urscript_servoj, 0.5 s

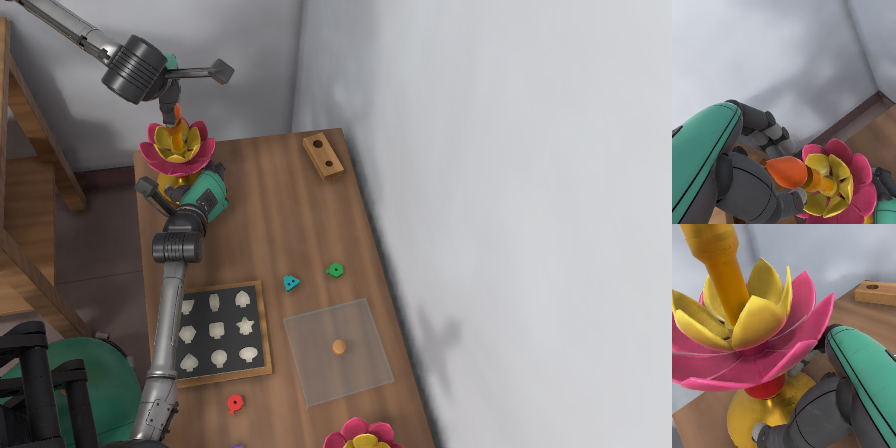R joints 57 4 -72 81 -143 32 -113, 471 273 832, -20 72 -66, 93 36 11, 56, tips 19 11 125, 24 80 125, 8 83 125, -10 41 62, -21 40 56. L joints 138 54 -118 115 83 -109 128, 467 284 1025, 1 -1 -100, -24 -97 1, 34, tips 15 -23 125, 24 -72 125, 6 -71 125, -10 -40 66, -21 -39 59. Torso joints 211. Base. Camera 412 -317 1741, 28 40 -87, 92 -37 13
servoj([0.9898, 0.0623, -1.2608, 1.4096, -2.4950, 0.5603, -1.9772]) # right
rq_move(106) # right
set_thumb([0.019, 0.011, 0.125]) # right
set_index([0.024, 0.080, 0.125]) # right
set_middle([0.008, 0.083, 0.125]) # right
set_ring([-0.010, 0.041, 0.062]) # right
set_little([-0.021, 0.040, 0.056]) # right
servoj([2.4046, 0.9403, -2.0520, 2.0095, 1.4501, -1.8982, 2.2317]) # left
rq_move(164) # left
set_thumb([0.015, -0.023, 0.125]) # left
set_index([0.024, -0.072, 0.125]) # left
set_middle([0.006, -0.071, 0.125]) # left
set_ring([-0.010, -0.040, 0.066]) # left
set_little([-0.021, -0.039, 0.059]) # left
set_torso([0.211])
set_base([0.000, 0.000, 0.0000])

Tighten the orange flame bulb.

servoj([0.9860, 0.0573, -1.2657, 1.3951, -2.4987, 0.5594, -1.9790]) # right
rq_move(113) # right
set_thumb([0.015, 0.013, 0.125]) # right
set_index([0.024, 0.081, 0.125]) # right
set_middle([0.006, 0.081, 0.125]) # right
set_little([-0.021, 0.040, 0.055]) # right
servoj([2.4411, 0.6793, -2.2496, 1.6490, 1.9146, -1.9917, 2.8431]) # left
rq_move(201) # left
set_thumb([0.015, -0.029, 0.125]) # left
set_index([0.024, -0.066, 0.125]) # left
set_middle([0.006, -0.066, 0.125]) # left
set_little([-0.021, -0.039, 0.060]) # left
set_base([0.000, 0.000, -0.0002])
